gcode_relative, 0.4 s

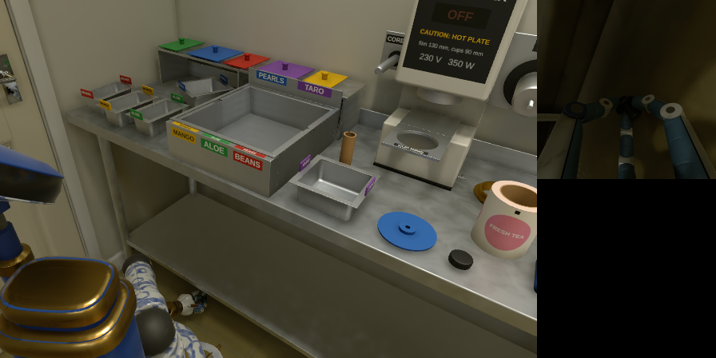R 587 8 41, 72 -50 -48, -39 29 -88, 19, tips 0 -20 146, 16 8 147, -13 8 147. Base. Camera -484 -276 1425, 83 1 -56, 5 -100 5

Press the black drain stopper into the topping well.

G91 G1 X-47.4 Y40.1 Z16.9 A2.1 B1.7 C-0.2 S4.4
M100 (index) -1.1 -0.7 -0.5
M100 (middle) 0.9 -0.9 -0.4
